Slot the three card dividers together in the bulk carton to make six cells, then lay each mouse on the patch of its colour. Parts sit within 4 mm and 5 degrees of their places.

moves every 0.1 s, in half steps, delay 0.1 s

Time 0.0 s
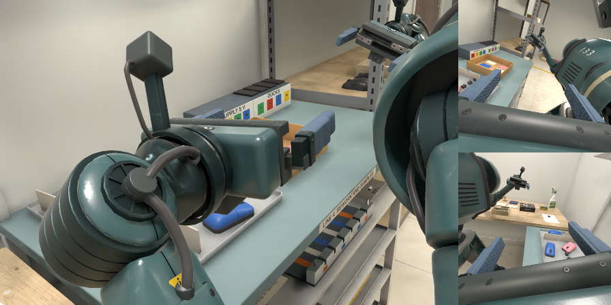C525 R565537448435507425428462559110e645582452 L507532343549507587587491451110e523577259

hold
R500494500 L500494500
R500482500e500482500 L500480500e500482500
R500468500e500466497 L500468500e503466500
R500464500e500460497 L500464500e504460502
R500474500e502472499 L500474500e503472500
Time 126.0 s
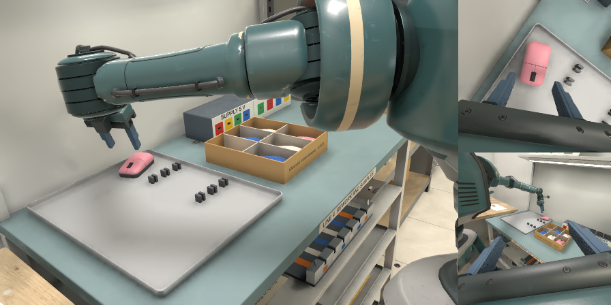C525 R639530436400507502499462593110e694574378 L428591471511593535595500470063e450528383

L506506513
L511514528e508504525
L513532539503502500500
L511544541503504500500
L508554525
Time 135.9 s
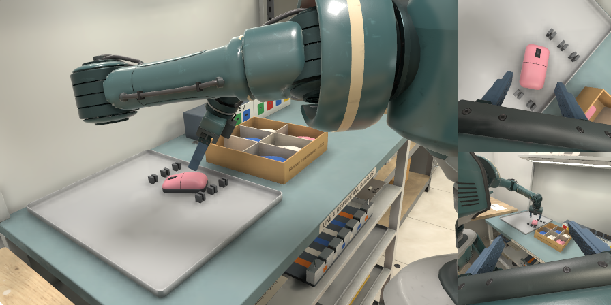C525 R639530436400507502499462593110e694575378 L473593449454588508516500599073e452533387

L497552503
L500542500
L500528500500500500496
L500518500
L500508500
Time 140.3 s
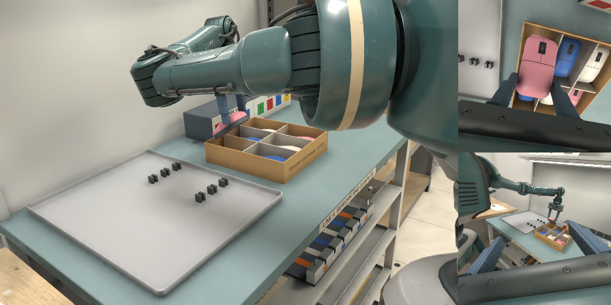C525 R639530436400507502499462593110e694574378 L497584481510599492563499577057e467536414

L498552501
L498542501
L498530501
L498520501
L498514501
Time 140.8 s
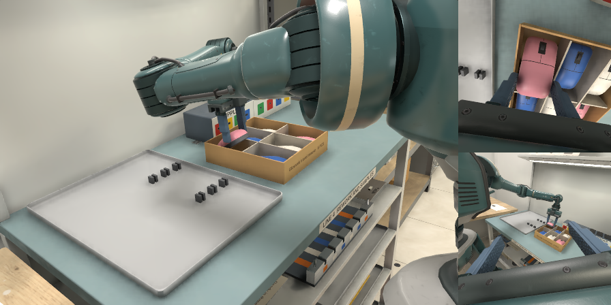C525 R639530436400507502499462593110e694574378 L497595481510599492563499577057e468539414

hold
L500502500
hold
L500500500
L500500500499500498510
L500500500499500498509
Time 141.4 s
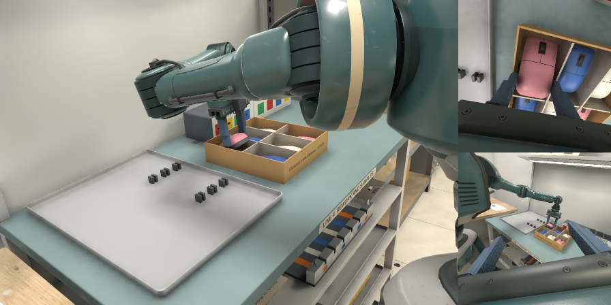C525 R639530436400507502499462593110e694574378 L497597482510599492563499577057e468540414

hold
hold
L500498500
L500486500
L500468500
L500450500
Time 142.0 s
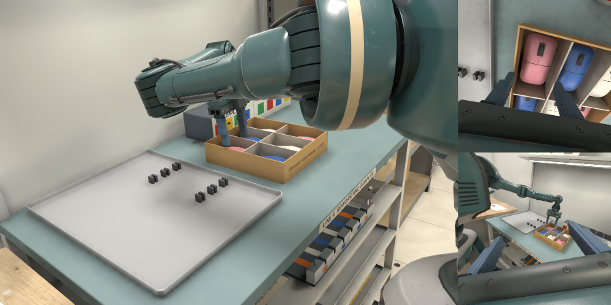C525 R639530436400507502499462593110e694574378 L497595482511599492563499577066e468540414

L500440500
L500446500
L500458500
L500478500
L500492500
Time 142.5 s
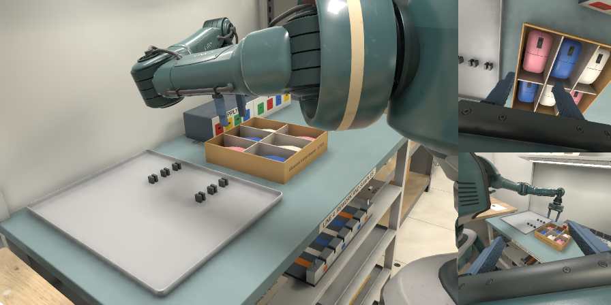C525 R639530436400507502499462593110e694574378 L497582482511599492563499577066e467535415

hold
hold
L502488499508500503500
L502472496518500508500
L503458485526498512500
L505454472533498514500
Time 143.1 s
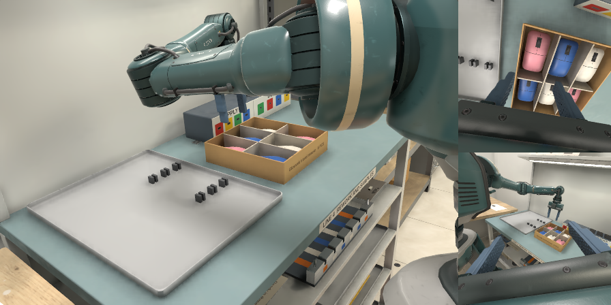C525 R639530436400507502499462593110e694574378 L497579482508600498563497577066e465534413

L509454455534500515500
L513458439533500514500
L517464425532498512500
L521472416529498512500
L520478425525500510500
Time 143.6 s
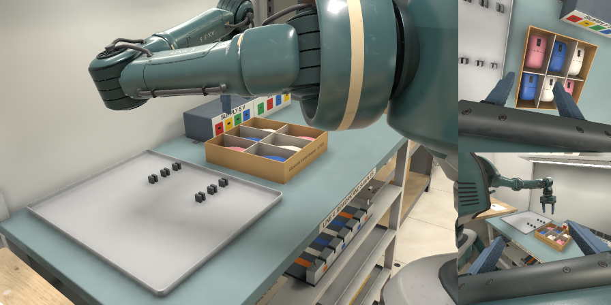C525 R639530436400507502499462593110e694574378 L499567469495596528564482575066e455530397

L516486439516500507500
L510494465508500503500
L504498486
hold
hold
